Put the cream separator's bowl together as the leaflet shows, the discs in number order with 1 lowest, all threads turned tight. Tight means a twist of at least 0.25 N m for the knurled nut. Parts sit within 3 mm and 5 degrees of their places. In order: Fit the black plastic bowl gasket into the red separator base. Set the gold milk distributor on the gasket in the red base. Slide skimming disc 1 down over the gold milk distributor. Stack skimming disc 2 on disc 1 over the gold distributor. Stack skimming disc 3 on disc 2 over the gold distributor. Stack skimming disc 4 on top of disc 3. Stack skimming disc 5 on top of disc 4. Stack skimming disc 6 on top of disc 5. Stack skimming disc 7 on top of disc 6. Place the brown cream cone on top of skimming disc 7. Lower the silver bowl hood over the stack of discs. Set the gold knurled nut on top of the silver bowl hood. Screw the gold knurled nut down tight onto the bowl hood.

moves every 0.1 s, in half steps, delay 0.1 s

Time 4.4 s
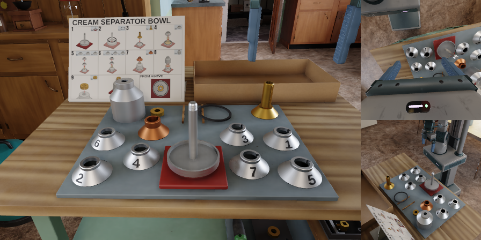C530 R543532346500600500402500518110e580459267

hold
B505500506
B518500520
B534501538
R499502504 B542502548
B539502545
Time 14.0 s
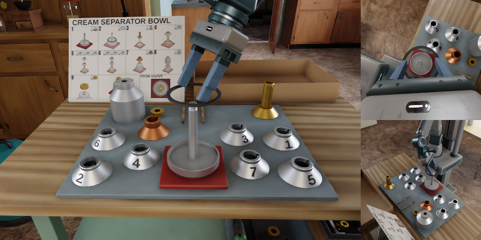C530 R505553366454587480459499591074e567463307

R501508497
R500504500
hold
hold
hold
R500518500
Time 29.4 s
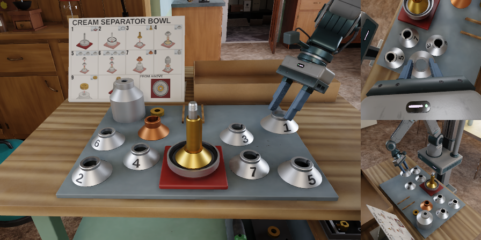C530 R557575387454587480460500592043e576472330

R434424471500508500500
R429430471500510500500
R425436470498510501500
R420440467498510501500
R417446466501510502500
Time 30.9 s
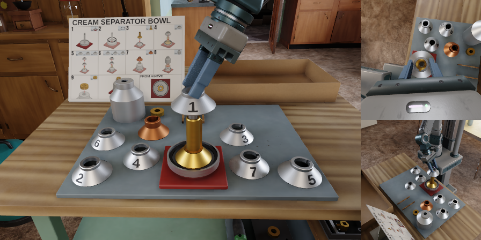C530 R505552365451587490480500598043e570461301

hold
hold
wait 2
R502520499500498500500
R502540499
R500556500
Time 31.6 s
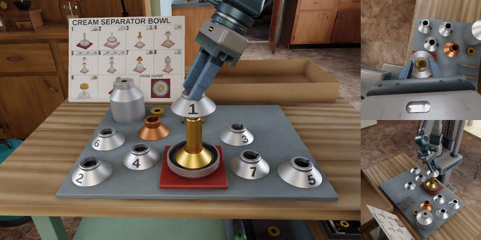C530 R505553365451587490479500598043e570461302

R500558500
R500554500
R500550500
R500558500
R500568500e474516536
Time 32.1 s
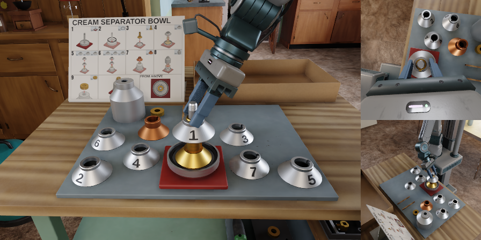C530 R505568365451587490479500598043e566464309

R500562500
R500546500
R502528499
R502516499
hold
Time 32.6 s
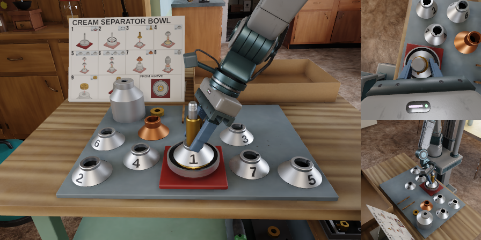C530 R505581365451587490479500598043e562467316

R500502500500500500519
hold
hold
hold
hold
hold
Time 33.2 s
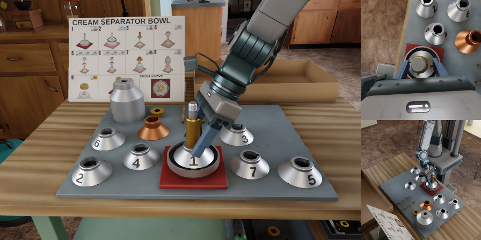C530 R505583365451587490479500598062e561467317

R500478500
R496452499
R485426499
R470416497500498500500
R442426498
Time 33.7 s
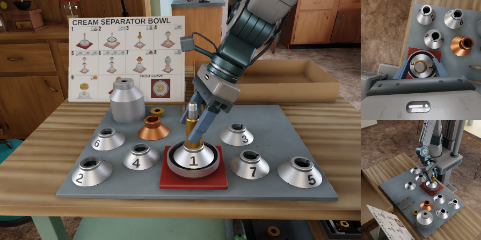C530 R504574365451587490479500598062e563465312

R418448495500498500500
R403480494
R399506495500498500500
R400526497500496500500
R402538496
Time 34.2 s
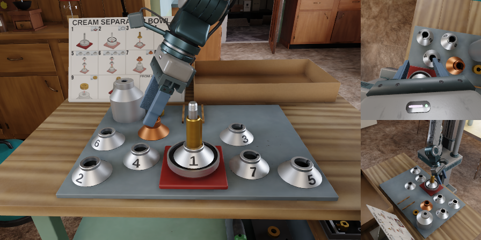C530 R480564364452587489477500597062e558466311

R408548494
R411552493501498502500
R417558496
R425558497500498500500
R442548498
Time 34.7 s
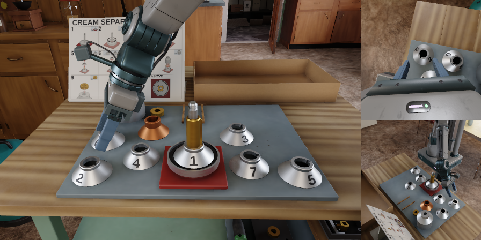C530 R456578362452587487475500597062e541476320

R461536498
R481524500
R492516501
hold
hold
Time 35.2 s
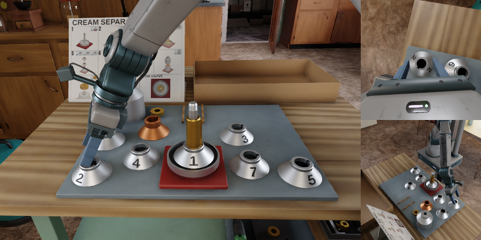C530 R449585362452587487475500597062e533483324

hold
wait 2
R499514498
R497528499
R497530499
R500520500
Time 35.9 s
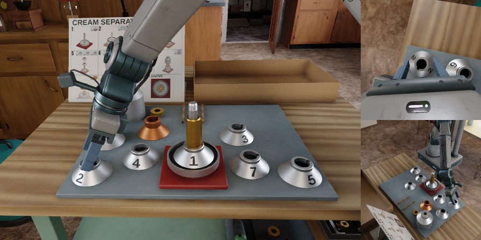C530 R448589362452587487474500597062e532484325

hold
hold
R500500500
R500500500500500500471
hold
hold
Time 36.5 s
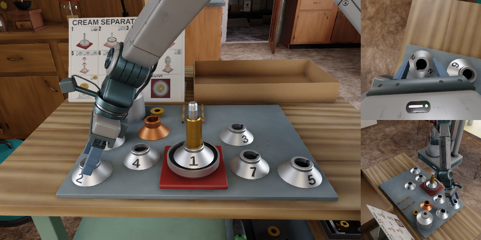C530 R448591362452587487475500597062e532485326

hold
hold
hold
R504476501
R508450499
R523422501500494500500
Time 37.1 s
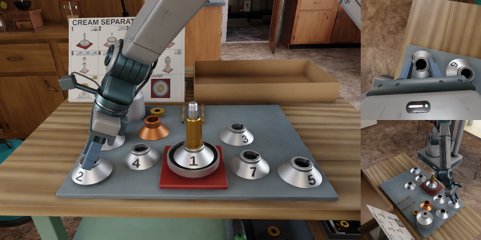C530 R449588362452587487475500597043e532485326

R540410501500490500500
R558406502500486500500
R570412500500482500500
R577418504498478501500
R583424504498478501500
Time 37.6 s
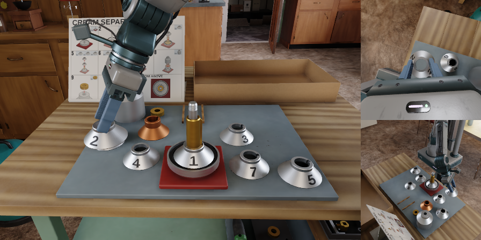C530 R460567362453587483465499594043e544474319

R587432503500478500500
R593438501499476498500
R596446504499476498500
R601454507498478501500
R605472506498482501500
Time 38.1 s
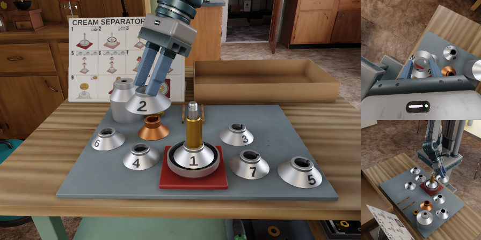C530 R483549363458587474447500585043e558467313

R601494505499484498500
R573518504499488498500
R540534501
R517532501500498500500
R507520502
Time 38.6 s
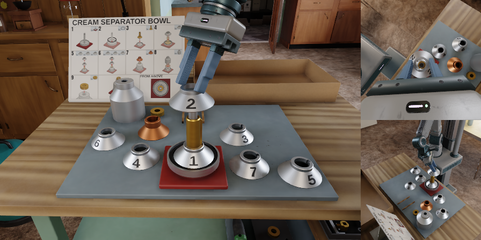C530 R505550364461587468437500578043e566464311

R503508501
R500504500
hold
hold
hold
R500518500
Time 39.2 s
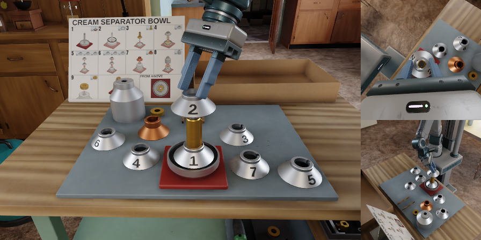C530 R505552364461587469437500577043e565464312

R500538500500498500500
R500552500
R500556500
R500550500
R500546500e483512518
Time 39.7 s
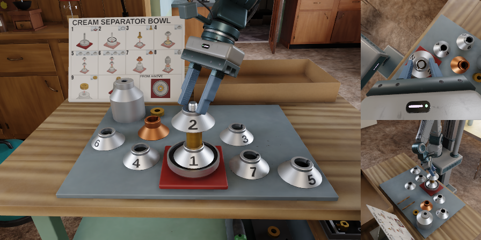C530 R505562364462587468436500577043e563466316

R500552500
R500562500
R501556502
R502540499
R501524497
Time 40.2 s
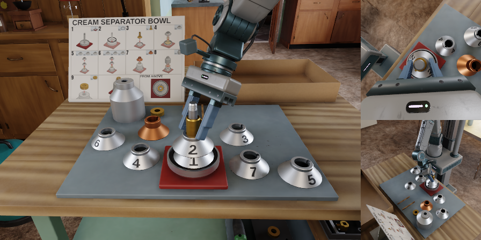C530 R505576364462587468436500577043e559470322

R500514500
hold
R500502500500500500519
hold
hold
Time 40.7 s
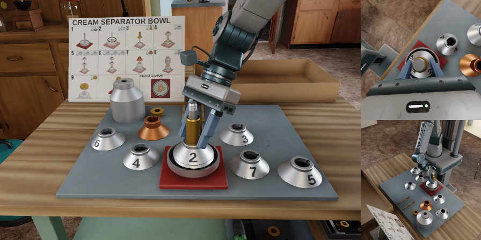C530 R505580364462587468436500577062e559471324

hold
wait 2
R515492514
R531486530500494500500
R552490550500482500500
R567498564500468500500
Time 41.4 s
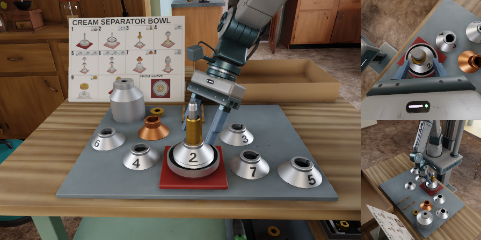C530 R508579367462587468435500576062e560471325

R574504573498458501500
R577508574498452501500
R574516573500454500500
R569520568500460500500
R553520552500472500500
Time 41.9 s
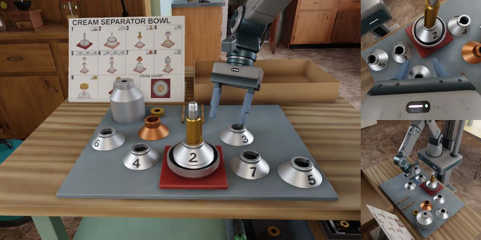C530 R529581387477586455410500544062e562481340

R535520535502484499500
R519516519
R509512510
R503506503500500500500
hold
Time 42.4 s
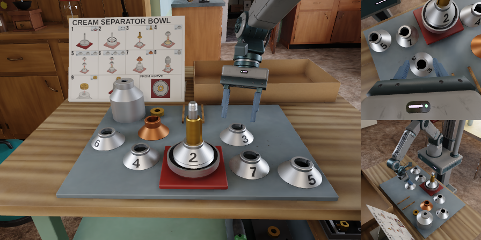C530 R536585394482587453406500535062e563488348

hold
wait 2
R500510500
R500522500
R498526501
R498522501
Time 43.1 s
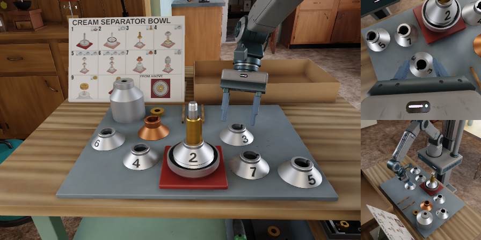C530 R536588394483587453406500535062e563489349

R500514500
R502510499
hold
R500502500
R500500500500500500471
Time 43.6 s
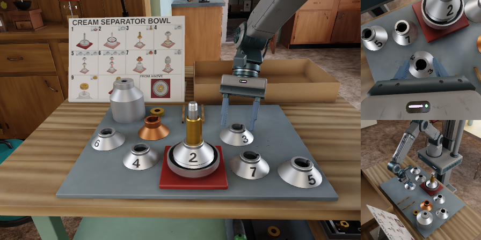C530 R536591394482587453406500535062e562490350

hold
hold
hold
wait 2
R500474500
R497446499
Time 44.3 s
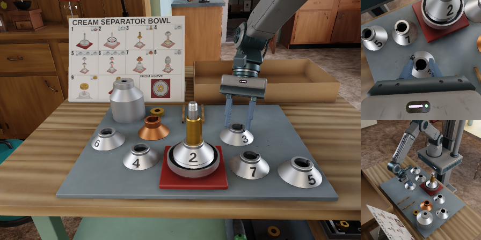C530 R536591394482587453406500535043e562490351

R493416492500508500500
R485398486500518500500
R475392476500524500500
R469396468500528500500
R457404457498530501500
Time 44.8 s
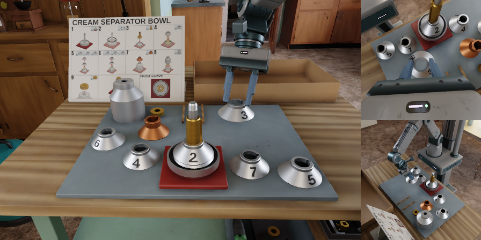C530 R533572392479587455409500542043e564480340

R447414448498532501500
R438430438500532500500
R431444432500530500500
R428466427500528500500
R428488429500524500500
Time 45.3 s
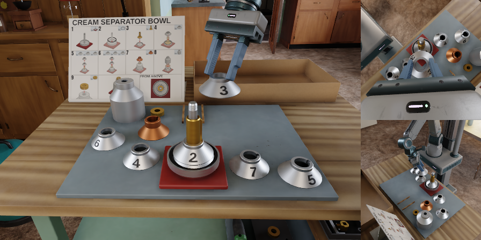C530 R518549377466587464427500568043e566468320

R445510442500518500500
R465524463500510500500
R482526483
R492518494
R499510498
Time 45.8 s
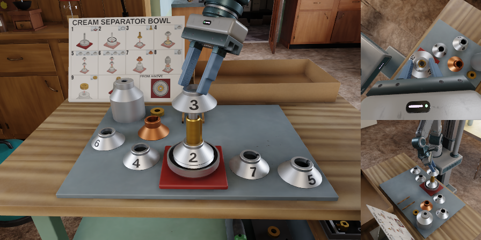C530 R505551364462587469437500577043e565464311

hold
hold
hold
hold
R500522500
R501546502
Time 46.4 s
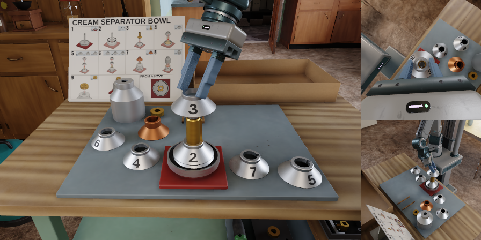C530 R505552364462587469437500577043e565465311

R501560502
R500560500
R501560497
R500558500
R502556499
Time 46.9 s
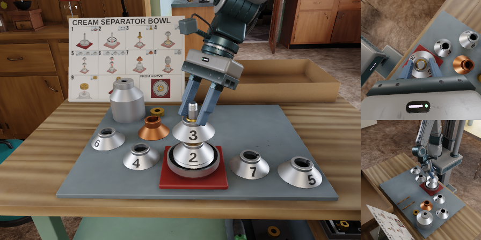C530 R505568364462587468437500577043e562467317

R500550500
R500536500
R501520502
R502508499
R502502499500500500519
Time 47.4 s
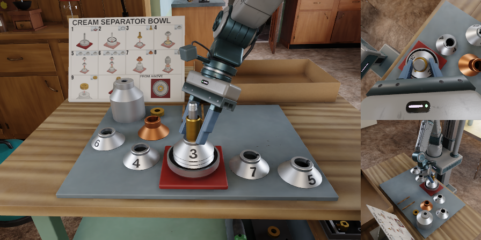C530 R505578364462587469437500577043e560470323

hold
hold
hold
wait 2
R512486511
R527472525
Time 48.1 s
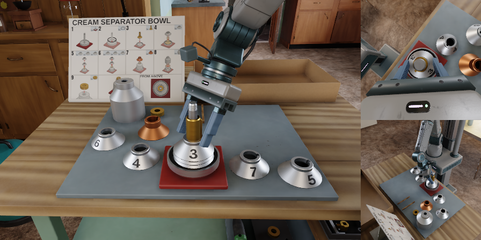C530 R505578364462587468436500577062e560470323

R546458544
R550448555
R533440563
R501440561e492510515
R454464538
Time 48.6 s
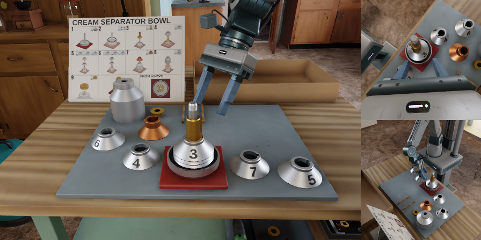C530 R515566376461587469437500577062e564470324

R415494511500498500500
R398518491
R400530482
R405542479
R410548477
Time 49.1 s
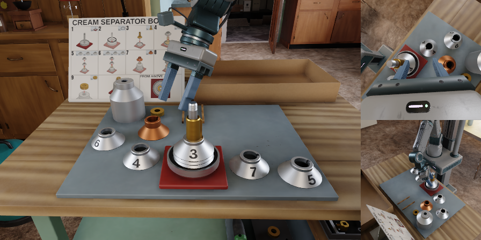C530 R493566378462587468436500577062e555475328

R419558478
R433564482
R456560487
R477548493
R491530497
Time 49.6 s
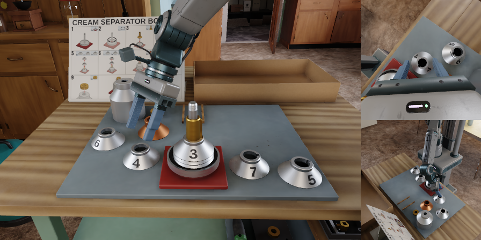C530 R475582374462587468436500577062e544483333

R497518499
hold
R502502499
hold
hold
hold
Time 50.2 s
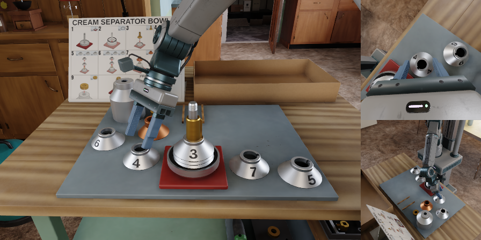C530 R475585373462587468436500577062e542485335

R501514502
R501530502
R499530503
R500520500
hold
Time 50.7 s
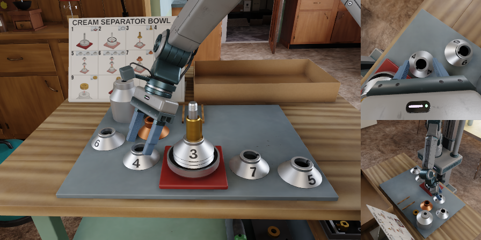C530 R475590374462587468436500577062e541487336

hold
hold
R500500500500500500471
hold
hold
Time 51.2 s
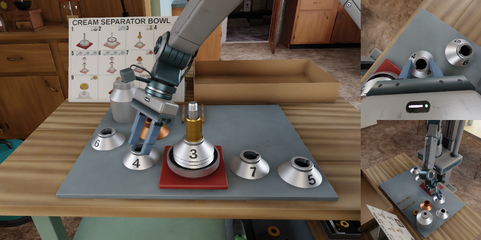C530 R475591374462587468436500577043e541487337

hold
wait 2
R500478500
R500452500
R504422499500498500500
R510406497500496500500
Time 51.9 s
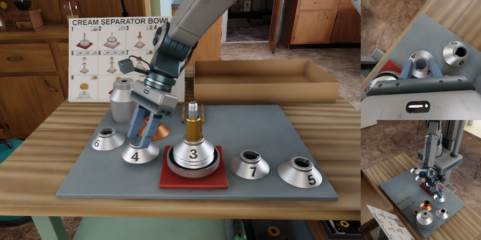C530 R475584374462587468436500577043e542485335

R515396495500494500500
R521396493500492500500
R532400489498492501500
R544408486498492501500
R561420482500492500500
